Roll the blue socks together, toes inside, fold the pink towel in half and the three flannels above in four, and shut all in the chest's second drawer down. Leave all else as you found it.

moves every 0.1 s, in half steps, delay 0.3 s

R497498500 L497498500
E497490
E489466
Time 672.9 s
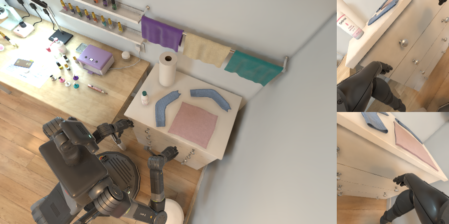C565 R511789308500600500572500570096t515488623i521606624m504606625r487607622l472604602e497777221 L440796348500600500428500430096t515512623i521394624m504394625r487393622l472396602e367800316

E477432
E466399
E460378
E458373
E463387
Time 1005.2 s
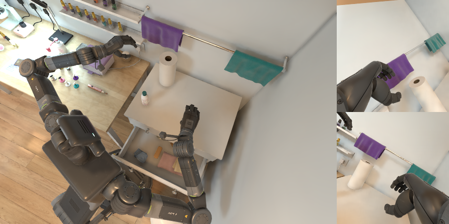C565 R531702346507577563528438573048t515515624i521578625m504579625r487579622l473581609e544719232 L459676420565568534446573458049t515485624i521422625m504421625r487421622l472419609e340686390

R471440580519500495500 L509476520510486490500
R473440581519500495500 L512474520510486490500
R474442580518500494500 L512474520509488489500
R473442581518500494500e479486593 L513476519509488489500
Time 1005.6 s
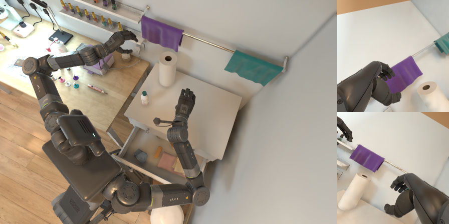C565 R525690362509568573526428565048t515515624i521578625m504579625r487579622l473581609e544721255 L461671425566561544455579458049t515485624i521422625m504421625r487421622l472419609e343685392

R475444582518502494500e474484589 L512476520510486490500e522492510
R476444586518502494500 L512474520510486490500
R478444585518502494500 L512472520510486490500
R476448586519502492500 L512476520510488490500
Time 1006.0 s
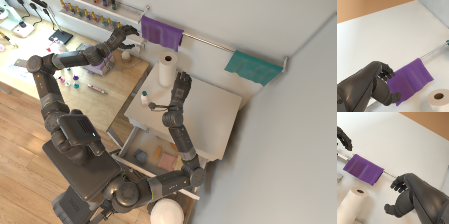C565 R520678379511559580523420556048t515515624i521578625m504579625r487579622l473581609e540720274 L464667430565553554464584460049t515485624i521422625m504421625r487421622l472419609e348685394

R478450588518502494500 L514476521510488490500
R480450592518502494500 L514474521510488490500
R481452590518500494500 L514474521510486490500
R483460579516500493500 L512476517508488491500
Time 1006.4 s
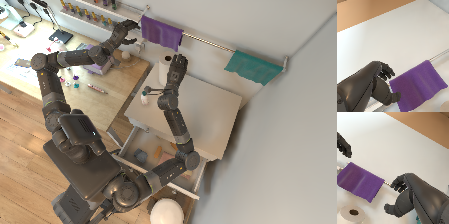C565 R515668397514549586520413546048t515515624i521578625m504579625r488579622l473581609e533716291 L466662435563545563473589463049t515485624i521422625m504421625r487421622l472419609e353684397

R486464566514502496500e455474549 L511480514506490492500
R491474546510502498500e472472531 L508484509505492494500
R494480533510500498500e485470521 L506488505505494497500
R499490517 L503492503
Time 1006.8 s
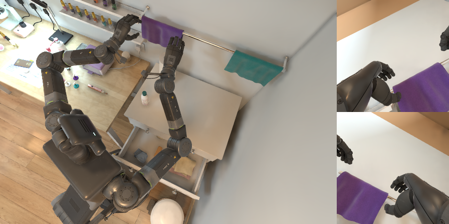C565 R511658416516539591516408536048t515515624i521578625m504579625r488579622l473581609e523711305 L469657440560537571482592467049t515485624i521422625m504421625r487421622l472419609e359684399

hold
R500496497
hold
hold
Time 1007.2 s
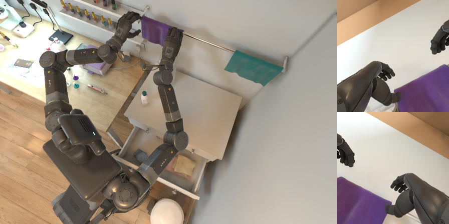C565 R510655424518533593514406531048t515515624i521578625m504579625r488579622l473581609e519706309 L470655442558534574486594468049t515485624i521422625m504421625r487421622l472419609e362684400

hold
hold
R501498493
L501496496
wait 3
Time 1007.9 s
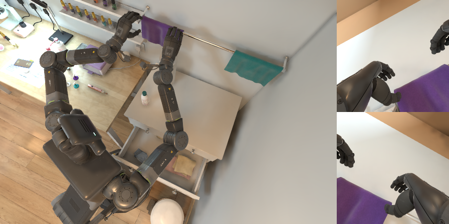C565 R510654424517533593515406531048t515515624i521578625m504579625r488579622l473581609e519706309 L470655442558534574486594469049t515485624i521422625m504421625r487421622l472419609e362684400

R503500505r500499500l500499500 L503500505r500501500l500501500
R509504515t500505500i500498500m500499500e499486504 L509504515t500495500i500502500m500502500
R514510527t500501500i500499500l500499500e498478506 L515510525t500499500i500501500m500501500
R518514535t500504500i500498500m500499500e495472509 L519514534
R519516541t500499500i500501500e487474513 L521514538
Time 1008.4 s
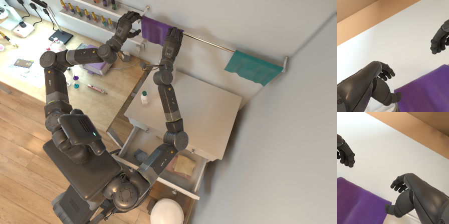C565 R510655424518533593515406531048t515515624i521578625m504579625r488579622l473581609e519706309 L470655443558534574486594469049t515485624i521422625m504421625r487421622l472419609e362684400

R519516541i500501500e483474517 L520516539
R519516541e479474519 L520514539
R518514538498502499500e474476520 L518514538
R513512531t500499500e474480520 L517510529
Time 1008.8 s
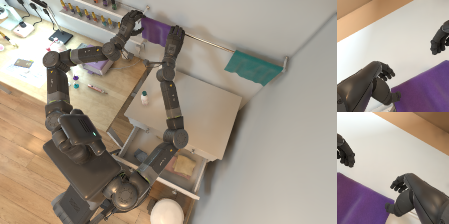C565 R513658431518533593515406531044t515518624i521576625m504578625r488578622l473580609e518701311 L473658449558534574486594468046t515483624i521423625m504423625r487422622l472420609e365685401

R511508522e477486515 L512506520
R507504508e487492510 L507502508
R503498500 L503498500
hold
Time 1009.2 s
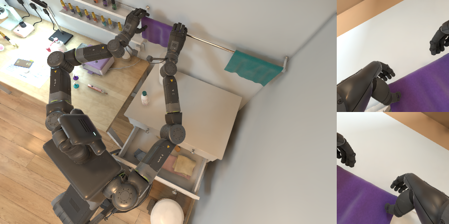C565 R516661439518534592514406532046t515517624i521577625m504577625r488578622l473580609e514697314 L477661457558534574486594468046t515484624i521423625m504423625r487422622l472420609e369686402

hold
hold
hold
hold
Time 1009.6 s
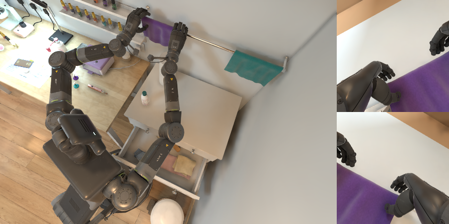C565 R517662441518534592514406532046t515516624i521577625m504577625r488578622l473580609e513696315 L478662459558534574486594469046t515484624i521423625m504423625r487422622l472420609e370686402

hold
hold
hold
hold
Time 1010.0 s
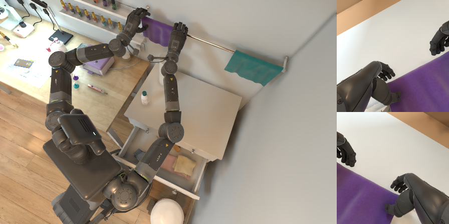C565 R517662441518534592514406532046t515516624i521577625m504577625r488578622l473580609e513696315 L478662459558534574486594469046t515484624i521423625m504423625r487422622l472420609e370686402

R501496496502498501500t500505500i500496500m500495500r500495500l500496500 L500496497501502498500t500496500i500505500m500505500r500505500l500504500
Rl500493500 Ll500507500
R498498496i500496500m500495500r500494500l500496500e500496500 Lt500496500i500505500m500505500r500506500l500504500
R498498496t500504500i500496500m500495500r500494500l500496500 Lt500496500i500504500m500505500r500506500l500504500
